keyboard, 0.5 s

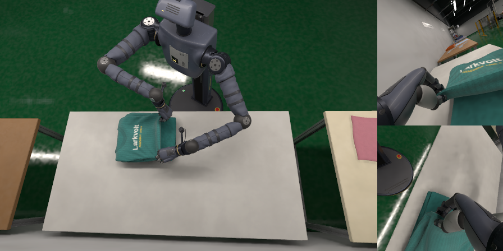R -235 1171 494, -50 87 1, 81 48 -33, 4, tips 14 35 125, 23 55 126, 4 54 125, -12 51 123, -28 50 109. L -238 1171 250, -52 85 0, 81 49 30, 3, tips 15 -32 125, 21 -50 126, 2 -49 127, -12 -47 122, -28 -49 110. Base. Camera 2107, -6 94 34, 100 6 0

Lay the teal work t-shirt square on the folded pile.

R> d29 f29 s1 j2 x4 L> d30 f29 s1 j1 x3
